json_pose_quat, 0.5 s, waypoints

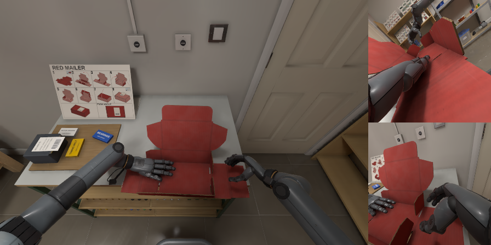R 400 -188 890, 2 74 -68, 100 -3 0, 54, tips 17 12 124, 27 82 125, 6 82 125, -16 82 121. L 432 141 759, 1 -32 -95, 0 95 -32, 28, tips 58 -103 74, 33 -143 96, 6 -153 101, -22 -144 97. Base. Head 0 50. Camera 124 0 1516, 65 0 -76, 0 -100 0
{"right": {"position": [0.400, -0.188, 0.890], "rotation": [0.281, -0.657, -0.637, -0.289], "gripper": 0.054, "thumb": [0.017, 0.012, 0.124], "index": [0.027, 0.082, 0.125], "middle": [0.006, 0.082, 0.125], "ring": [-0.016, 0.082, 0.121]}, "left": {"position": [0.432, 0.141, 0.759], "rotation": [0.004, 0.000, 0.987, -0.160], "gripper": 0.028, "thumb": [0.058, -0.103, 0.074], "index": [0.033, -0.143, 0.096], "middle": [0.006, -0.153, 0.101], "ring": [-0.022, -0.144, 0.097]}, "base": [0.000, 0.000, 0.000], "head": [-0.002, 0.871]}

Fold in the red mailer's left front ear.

{"right": {"position": [0.394, -0.176, 0.904], "rotation": [0.203, -0.579, -0.751, -0.246], "thumb": [0.017, 0.011, 0.124], "index": [0.026, 0.082, 0.125], "ring": [-0.015, 0.082, 0.121]}, "left": {"position": [0.430, 0.145, 0.746], "rotation": [-0.005, -0.001, 0.993, -0.122], "gripper": 0.013, "thumb": [0.058, -0.104, 0.074], "index": [0.032, -0.140, 0.100], "middle": [0.006, -0.131, 0.120], "ring": [-0.022, -0.143, 0.098]}, "head": [-0.003, 0.870]}
